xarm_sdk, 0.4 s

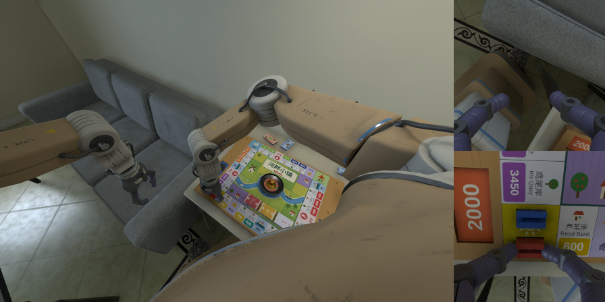R 335 -110 32, 0 0 -100, -91 -40 0, 25, tips 0 -20 145, 0 21 146. L 427 94 116, 0 0 -100, 79 -62 0, 43, tips 0 30 146, 0 -30 147. Base. Camera 87 -38 640, 55 -31 -78, -49 -87 0
right.set_servo_cartesian([334.6, -110.5, 31.9, 179.8, 0.2, -66.1])
right.set_gripper_position(166)
right.move_thumb(0.0, -20.4, 145.5)
right.move_index(0.0, 20.8, 146.3)
left.set_servo_cartesian([426.8, 93.5, 116.2, 179.9, -0.1, 51.9])
left.set_gripper_position(293)
left.move_thumb(0.0, 30.3, 145.8)
left.move_index(0.0, -29.8, 146.5)
base.move(0.0, 0.0, 0.0)

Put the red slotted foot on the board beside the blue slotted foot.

right.set_servo_cartesian([334.5, -110.4, 32.0, 179.8, 0.2, -66.1])
right.set_gripper_position(202)
right.move_thumb(0.0, -24.1, 145.9)
right.move_index(0.0, 24.2, 146.5)
left.set_servo_cartesian([426.8, 93.6, 116.2, 179.9, -0.1, 51.9])
left.move_thumb(0.0, 30.4, 145.8)
left.move_index(0.0, -29.4, 146.5)
